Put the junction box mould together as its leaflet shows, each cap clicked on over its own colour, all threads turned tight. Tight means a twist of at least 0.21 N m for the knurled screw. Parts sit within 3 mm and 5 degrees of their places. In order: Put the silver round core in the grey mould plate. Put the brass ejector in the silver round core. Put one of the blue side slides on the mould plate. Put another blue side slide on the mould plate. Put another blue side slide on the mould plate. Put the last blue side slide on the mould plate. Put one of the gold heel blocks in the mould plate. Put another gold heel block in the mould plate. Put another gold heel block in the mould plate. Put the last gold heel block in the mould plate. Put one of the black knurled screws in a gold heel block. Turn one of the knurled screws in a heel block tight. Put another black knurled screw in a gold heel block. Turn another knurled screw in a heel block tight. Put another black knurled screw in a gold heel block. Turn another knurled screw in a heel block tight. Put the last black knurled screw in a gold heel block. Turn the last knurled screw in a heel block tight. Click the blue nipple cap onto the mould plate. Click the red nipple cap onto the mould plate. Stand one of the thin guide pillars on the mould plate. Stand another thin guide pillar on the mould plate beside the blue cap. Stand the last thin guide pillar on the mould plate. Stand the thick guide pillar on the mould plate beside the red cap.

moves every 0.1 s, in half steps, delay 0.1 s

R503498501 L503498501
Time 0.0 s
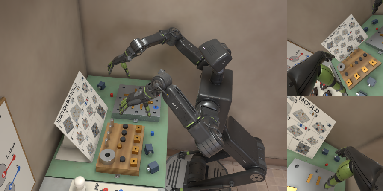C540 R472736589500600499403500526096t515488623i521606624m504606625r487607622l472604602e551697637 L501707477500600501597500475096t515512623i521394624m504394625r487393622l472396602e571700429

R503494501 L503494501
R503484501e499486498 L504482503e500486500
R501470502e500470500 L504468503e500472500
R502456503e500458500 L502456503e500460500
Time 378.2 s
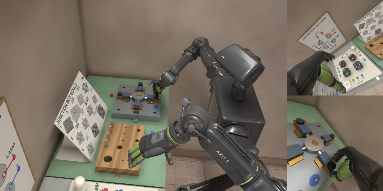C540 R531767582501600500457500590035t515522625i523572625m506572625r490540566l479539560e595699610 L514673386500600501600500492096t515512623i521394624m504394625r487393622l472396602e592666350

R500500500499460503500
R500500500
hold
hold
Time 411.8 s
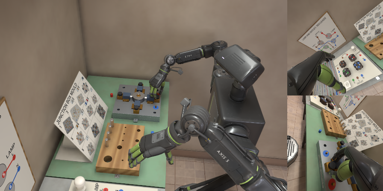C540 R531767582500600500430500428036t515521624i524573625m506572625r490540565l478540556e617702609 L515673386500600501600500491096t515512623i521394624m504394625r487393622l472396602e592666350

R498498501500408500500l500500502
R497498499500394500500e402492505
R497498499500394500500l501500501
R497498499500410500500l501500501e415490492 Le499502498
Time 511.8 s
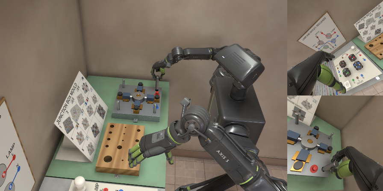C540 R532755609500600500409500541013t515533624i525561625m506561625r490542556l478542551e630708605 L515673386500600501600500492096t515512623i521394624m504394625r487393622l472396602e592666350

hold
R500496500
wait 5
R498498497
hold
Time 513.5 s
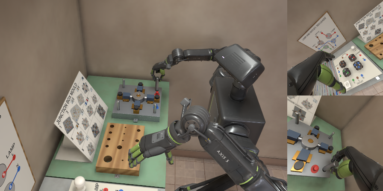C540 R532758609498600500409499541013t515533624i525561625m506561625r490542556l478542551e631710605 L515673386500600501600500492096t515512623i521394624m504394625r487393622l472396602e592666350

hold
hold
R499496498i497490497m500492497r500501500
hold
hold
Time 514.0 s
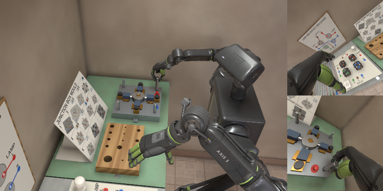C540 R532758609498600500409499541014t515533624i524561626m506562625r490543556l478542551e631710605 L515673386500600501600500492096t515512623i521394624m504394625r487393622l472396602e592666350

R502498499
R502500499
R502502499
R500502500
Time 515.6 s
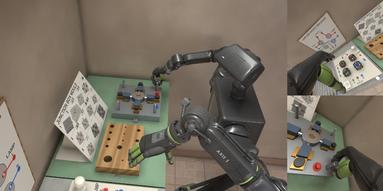C540 R532767609497600500409498542014t515533624i523561626m506562625r490543556l478542551e631709605 L515673386500600501600500492096t515512623i521394624m504394625r487393622l472396602e592666350

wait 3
Rt501509497i499495498m500496498
Rt500501500i500500501m500499500
Rt500498500i500502500m500502500
Rt500496500i500504500m500504500
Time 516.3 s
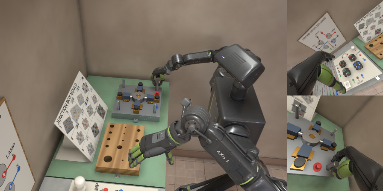C540 R532767609498600500409498542016t515531624i524562626m506562625r490543556l478542551e630709605 L515673386500600501600500492096t515512623i521394624m504394625r487393622l472396602e592666350

Rt500491500i500510499m500510500r500499502l500499501
R500496500t500491500i500510499r500500504l501497503
R500480500t500495500i500506500m500505500r500499504l500499504
R500464500i500501500r500498506l500499503
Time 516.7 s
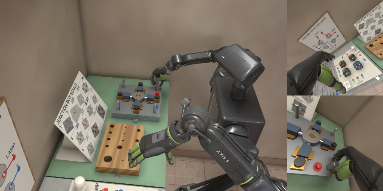C540 R532766609498600500409498542034t515522624i524572625m506572626r490543559l478540553e631709605 L515673386500600501600500492096t515512623i521394624m504394625r487393622l472396602e592666350

R499456498r500498505l501499505e503506498
R500458500r500500503l501499504e503508498
R500474500r500500502l501500504
Rr500500502
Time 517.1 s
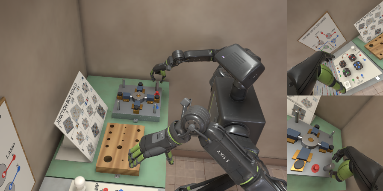C540 R532758609498600500409498542035t515522624i523572625m506572625r490541564l479539558e631710605 L515673386500600501600500492096t515512623i521394624m504394625r487393622l472396602e592666350

Rl500500501
hold
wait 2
R500476504500502500500t500488500i500512500m500512500
R500450512500506500500t500487500i500513500m500513500
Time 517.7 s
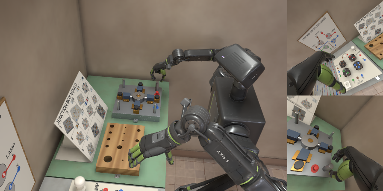C540 R532758609498600500409498542035t515522624i523572625m506572625r490541566l479539560e631710605 L515673386500600501600500492096t515512623i521394624m504394625r487393622l472396602e592666350

R500426525500514500500i500510500
R501416538501522497500
R501422555501530497500e475494509
R501440564499534498500e473496508
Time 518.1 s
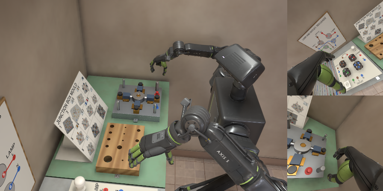C540 R533742616499600500415499553060t515509624i524584625m506585625r490541566l479539560e628708606 L515673386500600501600500492096t515512623i521394624m504394625r487393622l472396602e592666350

R503468558499532498500
R502490545501526497500
R500500525502514499500
hold
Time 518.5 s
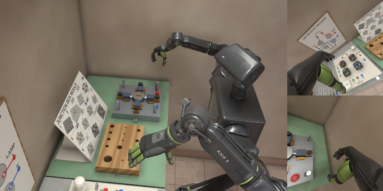C540 R533736627500600500428500570060t515509624i524584625m506585625r490541566l479539560e625707607 L515673386500600501600500492096t515512623i521394624m504394625r487393622l472396602e592666350

hold
hold
hold
hold
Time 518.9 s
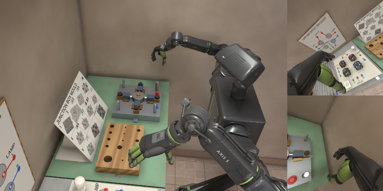C540 R533736627499600500429500570060t515509624i524584625m506585625r490541566l479539560e625707607 L515673386500600501600500492096t515512623i521394624m504394625r487393622l472396602e592666350

hold
hold
hold
hold
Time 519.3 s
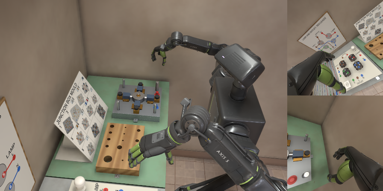C540 R533736627499600500429500570060t515509624i524584625m506585625r490541566l479539560e625707607 L515673386500600501600500492096t515512623i521394624m504394625r487393622l472396602e592666350

hold
hold
hold
hold
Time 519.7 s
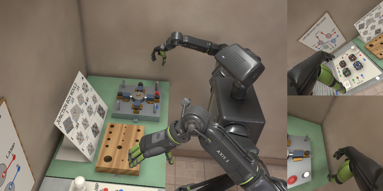C540 R533736627499600500429500570060t515509624i524584625m506585625r490541566l479539560e625707607 L515673386500600501600500492096t515512623i521394624m504394625r487393622l472396602e592666350

done
